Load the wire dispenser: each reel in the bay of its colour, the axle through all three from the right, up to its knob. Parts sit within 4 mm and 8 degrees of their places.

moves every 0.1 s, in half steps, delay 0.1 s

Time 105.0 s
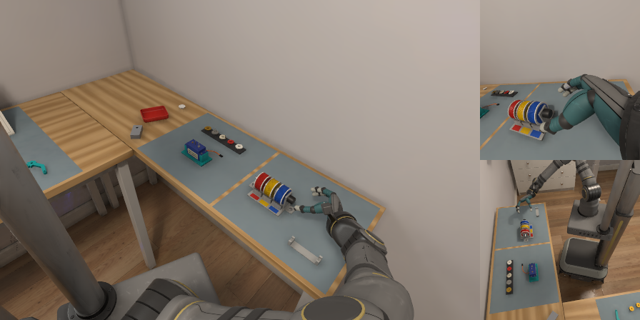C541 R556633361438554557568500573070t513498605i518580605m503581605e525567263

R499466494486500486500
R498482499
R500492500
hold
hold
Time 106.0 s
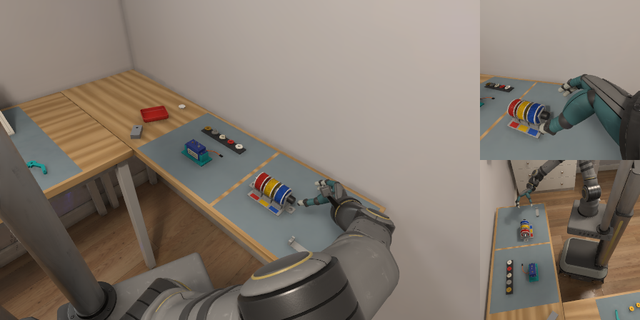C541 R556628360443563553568500573070t513498605i518580605m503581605e520561266

hold
hold
hold
hold
hold
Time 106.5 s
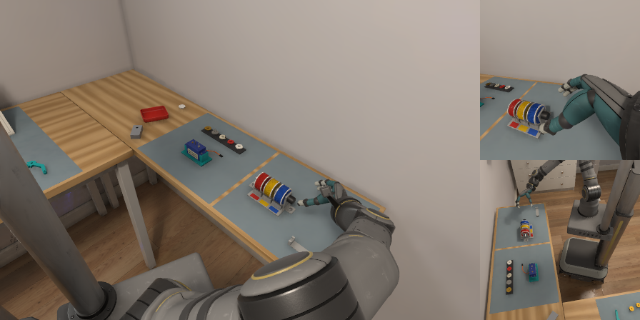C541 R556628360443563553568500573070t513498605i518580605m503581605e520561266

done
